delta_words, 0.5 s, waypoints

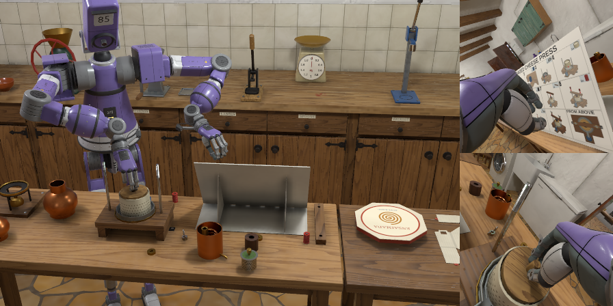R -375 958 1718, 4 100 -5, 38 -6 -92, 9, tips 15 33 124, 23 58 126, 6 57 125, -10 43 56. L -71 948 1934, 30 87 -38, -53 48 70, 17, tips 15 -31 124, 21 -63 125, 4 -63 125, -13 -64 122. Base. Camera 1959, -1 43 90, 100 2 0

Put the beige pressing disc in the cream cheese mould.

R down 12 close 9t500508497i499494497m500497498r500499500 L right 0 open 1t500500500i500500500m500500500r500500500 B500500500
